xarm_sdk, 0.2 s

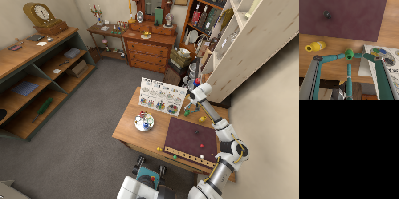R 716 -161 910, -1 0 -100, 35 94 0, 35, tips 0 -24 199, 21 12 199, -21 12 199. Base. Camera 197 19 1726, 51 20 -84, 37 -93 -1
arm.set_servo_cartesian([716.2, -160.6, 909.6, -179.9, -0.4, 159.4])
arm.set_gripper_position(171)
arm.move_thumb(0.0, -23.6, 198.9)
arm.move_index(21.0, 12.1, 199.3)
arm.move_middle(-20.8, 12.1, 199.3)
base.move(0.0, 0.0, 0.0)

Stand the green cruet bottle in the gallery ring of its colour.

arm.set_servo_cartesian([716.2, -160.2, 906.8, -179.8, -0.2, 159.6])
arm.set_gripper_position(170)
arm.move_index(21.2, 12.1, 199.2)
arm.move_middle(-21.7, 12.4, 199.3)
base.move(0.1, 0.1, 0.0)
